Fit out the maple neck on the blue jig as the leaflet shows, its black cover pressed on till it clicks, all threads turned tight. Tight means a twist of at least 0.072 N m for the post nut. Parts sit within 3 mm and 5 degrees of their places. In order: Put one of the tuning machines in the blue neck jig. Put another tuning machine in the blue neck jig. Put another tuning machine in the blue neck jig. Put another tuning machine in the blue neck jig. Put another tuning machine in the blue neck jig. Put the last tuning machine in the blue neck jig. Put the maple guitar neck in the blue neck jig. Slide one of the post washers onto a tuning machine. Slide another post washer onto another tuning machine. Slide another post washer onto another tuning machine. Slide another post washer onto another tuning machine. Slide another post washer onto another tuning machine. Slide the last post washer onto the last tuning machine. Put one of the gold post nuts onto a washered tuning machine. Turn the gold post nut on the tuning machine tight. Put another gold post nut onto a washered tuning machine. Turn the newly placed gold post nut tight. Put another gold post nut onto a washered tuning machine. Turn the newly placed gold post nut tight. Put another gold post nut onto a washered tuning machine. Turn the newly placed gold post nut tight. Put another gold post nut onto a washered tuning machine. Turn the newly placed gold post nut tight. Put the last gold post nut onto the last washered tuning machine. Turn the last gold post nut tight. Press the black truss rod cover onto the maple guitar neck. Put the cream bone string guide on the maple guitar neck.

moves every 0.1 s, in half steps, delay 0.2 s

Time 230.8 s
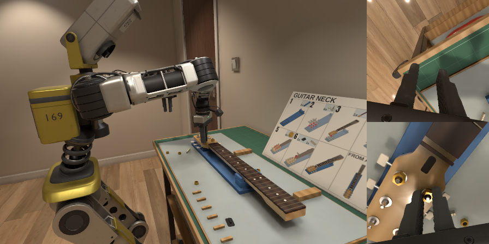C515 R516583476500600501445501416013e510505408 L472561552500600501587500451025e400510559

R500500500500574500500
R500500500500528500500
hold
hold
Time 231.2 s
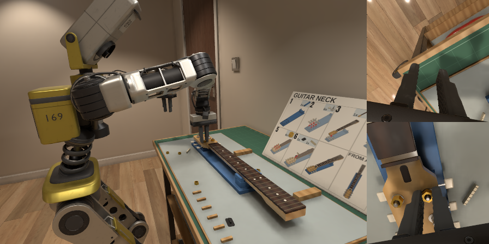C515 R516583476501600500403501476013e509502409 L472561552500600501587500451025e400510559

R500500500500500500510
R500500500500500500508
hold
hold
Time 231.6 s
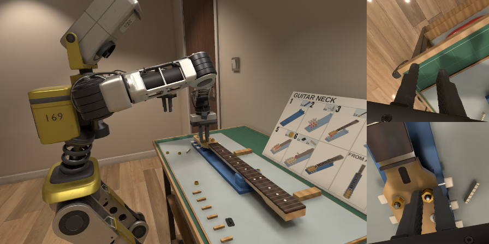C515 R516583476501600501402501478024e509502409 L472561552500600501587500451025e400510559

R500500500499482501500
R500500500499438501500
R500500500500400500500
R501500499500388500500
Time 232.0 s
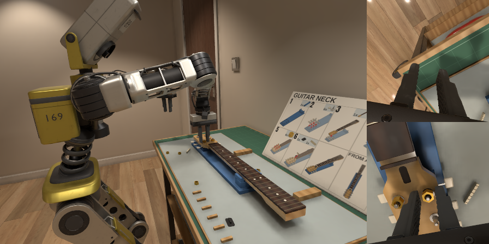C515 R516583476500600500404500473021e509502409 L472561552500600501587500451025e400510559

R500500500500386500500
R500500500500386500500
R500500500500388500500
R501500501500388500500
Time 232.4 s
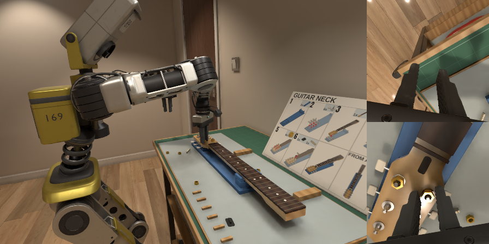C515 R516583476500600500453500412021e510505408 L472561552500600501587500451025e400510559

R500500500500386500500
R500500500500386500500
R500500500500386500500
R500500500500386500500
